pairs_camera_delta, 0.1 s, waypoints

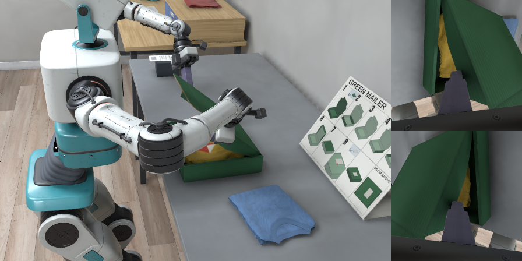R 54 20 1297, -19 34 92, -8 93 -36, 0. L -22 -121 1537, 14 98 -15, 46 -20 -86, 0. Base. Camera 824, 3 -87 -50

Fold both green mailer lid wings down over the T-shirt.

R: position x=-5 y=+9 z=+5 rotation rx=-0.5 ry=-0.7 rz=-0.9 grip=+1 | L: position x=-4 y=+9 z=+3 rotation rx=+0.1 ry=-0.3 rz=-0.3 grip=+1 | base forward=+0 left=+0 turn_left=+0.0
